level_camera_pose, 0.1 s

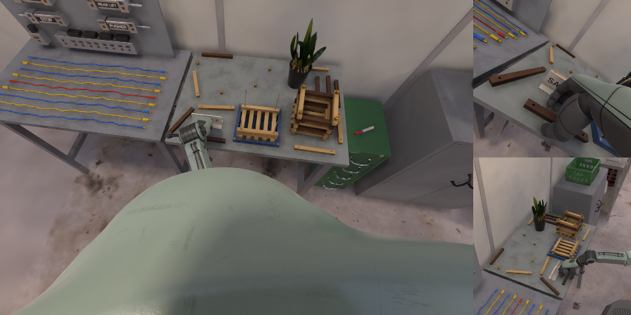R -164 858 529, -6 100 4, 17 -3 99, 40, tips 19 25 149, 31 84 150, 8 84 150, -14 48 79. Base. Camera 878, 0 90 44, 100 0 0
R459715382494600504517497599040t500500500i500500500m500500500r500500500 B500500500

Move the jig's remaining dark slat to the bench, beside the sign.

R459715382494600504517497599037t500503500i500501501r500500501
